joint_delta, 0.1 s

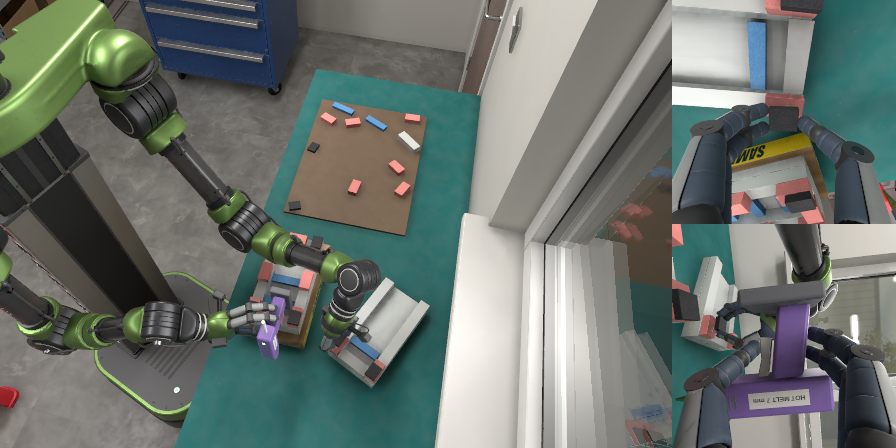R joints -25 -5 130 13 -76 -14, 528 56 233, 75 67 0, 0 0 100, 47, tips 0 -34 146, 12 32 147, -12 28 147. L joints -1 34 78 42 -110 101, 647 144 94, -1 1 -100, -10 -99 -1, 31, tips 0 24 146, 12 -25 146, -12 -23 147. Torso joints 577. Base. Camera 876 -231 1302, -29 46 -84, 84 54 1

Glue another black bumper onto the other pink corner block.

R499500501499499500485t500506499i500496499m500497500 L492505479499507478498t500499500i500501500m500501500 B500500500
